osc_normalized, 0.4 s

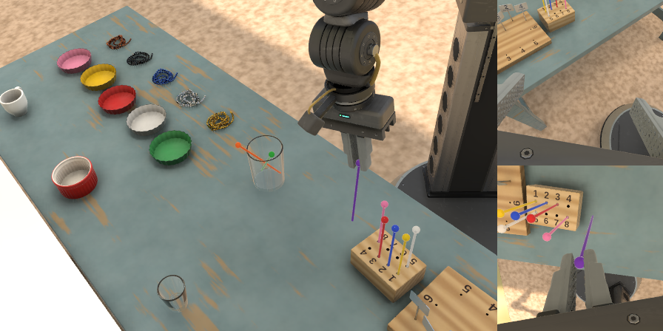R 498 -396 217, 10 13 -99, -48 -87 -16, 10. L 445 29 288, 7 -73 -68, -99 3 -14, 110. Camera 1065 -449 834, -66 -15 -73, -9 99 -12

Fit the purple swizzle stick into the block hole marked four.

[0.232, 0.104, -0.088, 0.037, 0.053, -0.092, 1.00, -0.001, 0.000, 0.000, 0.000, 0.000, 0.000, -1.00]
